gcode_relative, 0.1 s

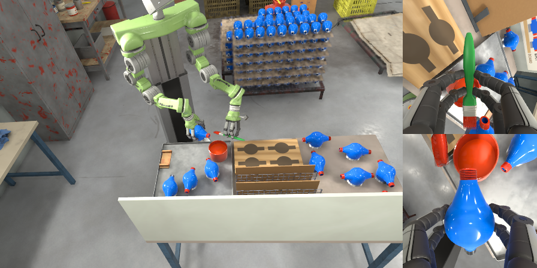R 416 -31 158, 3 22 -97, 51 -84 -18, 69, tips 19 -43 146, 18 42 146, -18 42 146, -18 -43 146. L 571 114 183, 41 -43 -81, 31 -77 56, 12, tips 18 12 146, 18 -16 146, -18 -11 145, -18 11 145. Base. Camera 1538 -411 1396, -65 23 -73, 45 88 -12

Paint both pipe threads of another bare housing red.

T1 G91 G1 X0.0 Y0.0 Z0.0 A0.0 B0.0 C0.0 S54.3
T2 G91 G1 X0.0 Y0.0 Z0.0 A0.0 B0.0 C0.0 S0.0
